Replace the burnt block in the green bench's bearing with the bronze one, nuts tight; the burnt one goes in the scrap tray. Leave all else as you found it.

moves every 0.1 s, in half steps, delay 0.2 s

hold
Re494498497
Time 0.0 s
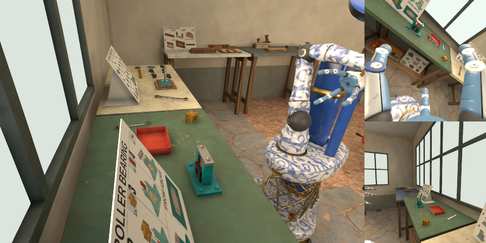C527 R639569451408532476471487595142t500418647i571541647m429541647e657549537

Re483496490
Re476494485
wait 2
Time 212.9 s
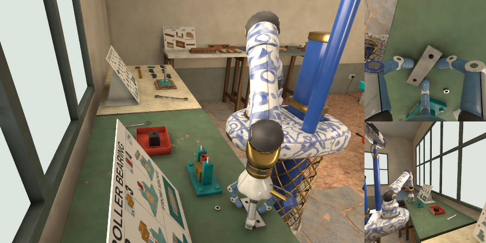C527 R546626358500600500402500479046t500469633i527516633m473515633e556513421

Rt500502500i495498500
Ri496497500m504497500
Rt500498500i496497500m504497500
Ri496497500m504498500
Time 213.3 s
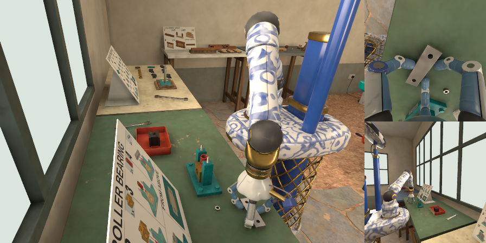C527 R546626358500600500402500479038t500470633i522513633m478513633e556513421

Ri496498500m499500500
Ri495498500
Ri496497500m498501500
Ri500499500m501500500
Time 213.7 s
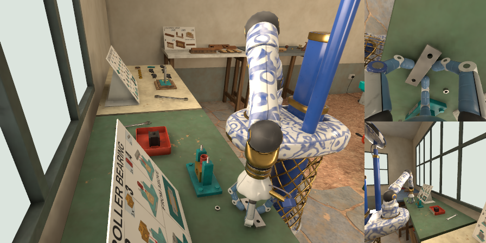C527 R546626358500600500402500479035t500468633i517511633m479512632e556513421

Rt500504499i496497497m506497497
Rt500509497i491494493m511494494
Rt500511496i488493491m513493492
Ri491493493m509494495
R500498500t500511495i494492495m505493497
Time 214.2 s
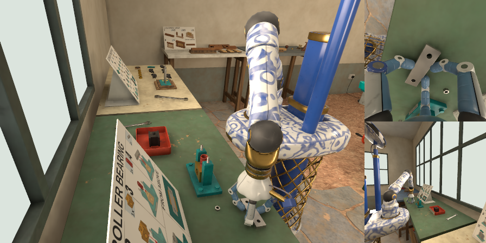C527 R546626358500600500402500479025t500470632i511510630m487510629e556513421

R500494500i497492497m502493498
R500488500t500511494i497491497
R500482500
R500466500
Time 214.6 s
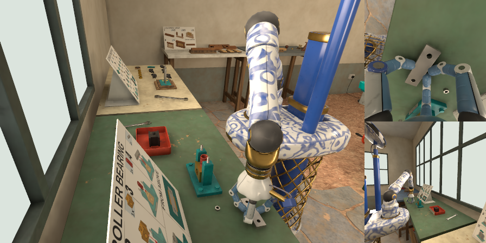C527 R546625358500600500402500479022t500470632i509510630m489510629e556513421

R498446500i498490496m502492497
R497428505
R493414509
R481408521
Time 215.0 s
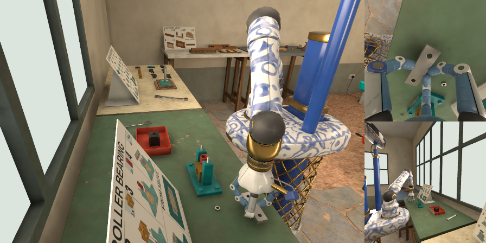C527 R546614358500600500402500479022t500470632i509509630m489509630e558507425

R466410535i499489496m501492497
R452422551
R444440560
R438464565500498500500i500489496m500492497
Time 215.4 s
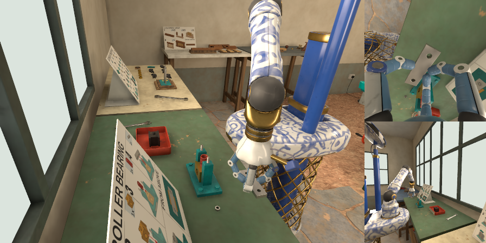C527 R541598364500600500402500479022t500470632i509509630m490509630e560499436

R437482567
R437494567
R438500565t500512494m499492498
R444506560
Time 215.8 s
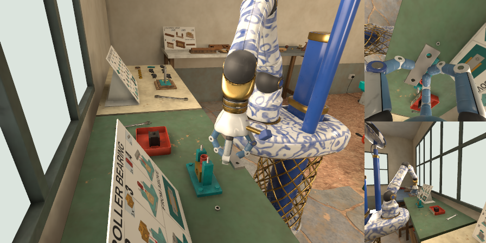C527 R528591378500600499402500479022t500469632i509509630m490509630e559494446

R453508553
R467510537
R479512523i501489497m498491498e485504510
R491510509
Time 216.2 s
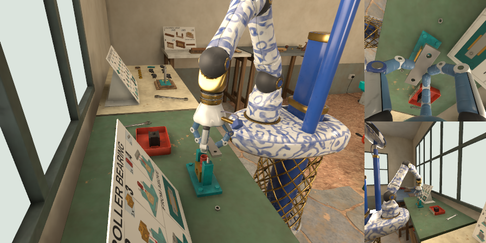C527 R517593391500600500402500479022t500469632i509509630m489509630e557493451

R496506503
hold
Rt500511495i494494493m505495494
hold
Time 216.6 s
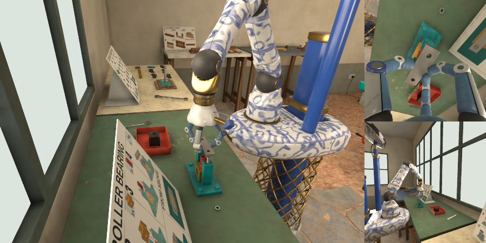C527 R515595392500600500402500479022t500469632i509508631m489508630e555494452

hold
R502504502499500506500
R504508501500498512500t500511495i497493496m503494497
R504506499499500510500
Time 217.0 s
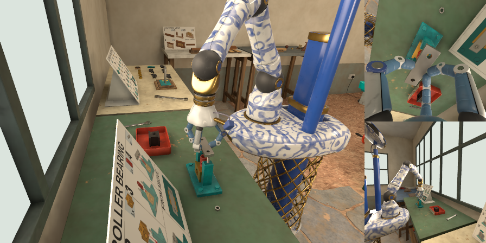C527 R515595393498600500402498478021t500469632i507509628m491509628e556494452

R502506500
R500508500
R500506500
R500504500i498492497
